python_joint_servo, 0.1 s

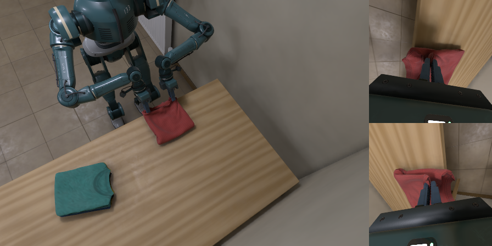R joints 66 24 -82 112 -140 93 172, 458 -38 865, 48 1 -88, -88 -1 -48, 5. L joints 68 37 -83 118 -137 87 171, 464 110 868, 48 1 -88, 88 2 48, 6. Torso joints 365. Base. Camera 1035 -291 2010, -33 30 -90, 54 84 8
right.servo_j([1.146, 0.421, -1.430, 1.962, -2.442, 1.616, 3.009])
right.gripper.move(0.005)
left.servo_j([1.186, 0.649, -1.454, 2.063, -2.393, 1.523, 2.985])
left.gripper.move(0.006)
torso.move(0.365)
base.move(0.000, 0.000, 0.000)

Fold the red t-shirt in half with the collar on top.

right.servo_j([1.051, 0.421, -1.411, 2.009, -2.598, 1.644, 3.011])
right.gripper.move(0.007)
left.servo_j([1.108, 0.654, -1.450, 2.108, -2.535, 1.541, 3.012])
left.gripper.move(0.007)
